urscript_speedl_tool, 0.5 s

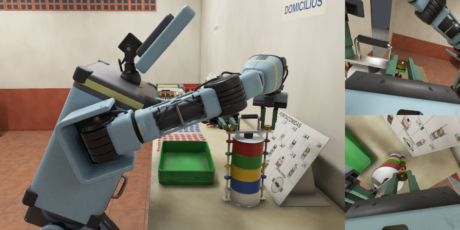R 343 285 938, 0 100 0, 90 0 -43, 25. L 205 285 931, 7 9 -99, -100 0 -7, 27. Base. Camera 580, 0 25 97, 100 0 0

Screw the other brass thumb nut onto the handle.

speedl(in_tool([-0.001, 0.000, 0.002, 0.00, 0.00, 0.67]), a=5) # right
rq_move(219) # right
speedl(in_tool([0.000, 0.000, 0.000, 0.00, 0.00, 0.00]), a=5) # left
rq_move(215) # left
set_base([0.000, 0.000, 0.000])
